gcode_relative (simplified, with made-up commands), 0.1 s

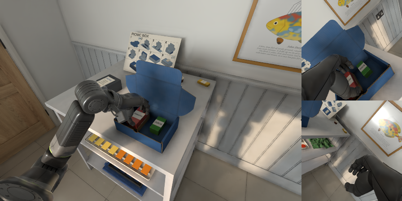R 416 -263 1002, 20 6 -98, 93 30 21, 29, tips 15 25 124, 21 69 125, 4 69 125, -12 69 122, -27 72 109. L 416 260 1001, 19 -6 -98, -93 31 -20, 54, tips 15 -12 124, 21 -81 125, 4 -81 125, -12 -82 121, -28 -84 109. Base. Head 27 37. Camera 87 37 1399, 69 36 -62, 45 -89 -2

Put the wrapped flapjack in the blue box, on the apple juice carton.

T1 G91 G1 X0.0 Y0.0 Z0.0 A0.0 B0.0 C0.0 S29.5
T2 G91 G1 X0.0 Y0.0 Z0.0 A0.0 B0.0 C0.0 S54.1
M100 (base) 9.2 -21.7 1.6
